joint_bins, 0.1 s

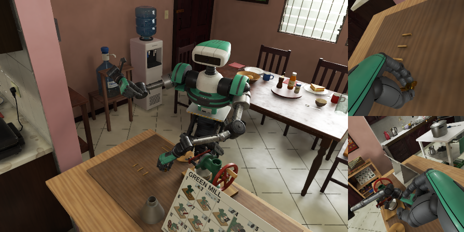R joints 61 48 -9 85 112 -89 29, 502 -242 413, -30 83 -46, 93 37 6, 12, tips 15 28 124, 16 66 125, 6 43 74, -10 40 66, -22 39 59. L joints 67 13 -58 61 72 -63 -31, 606 -21 44, 0 0 -100, -42 91 0, 10, tips 15 -32 124, 24 -57 125, 6 -59 125, -10 -41 57, -22 -41 52. Torso joints 256. Base. Camera 1529 456 1026, -77 -37 -52, -45 89 4

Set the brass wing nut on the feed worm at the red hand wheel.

128 128 128 128 128 128 128 32 128 128 128 128 128 128 128 128 128 128 128 128 128 128 128 130 129 129 131 128 125 131 0 129 128 128 128 128 128 128 128 128 128 128 128 128 128 128 128 128 128 128
